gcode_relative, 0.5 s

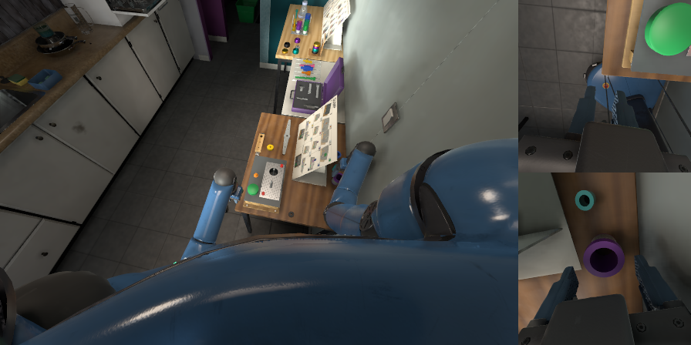R 401 -527 88, 0 0 -100, -41 -91 0, 74. L 384 41 127, 0 0 -100, -50 -86 0, 24. Base. Camera 93 -15 905, 45 -10 -89, -22 -98 0

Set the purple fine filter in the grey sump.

T1 G91 G1 X2.3 Y-2.7 Z-1.7
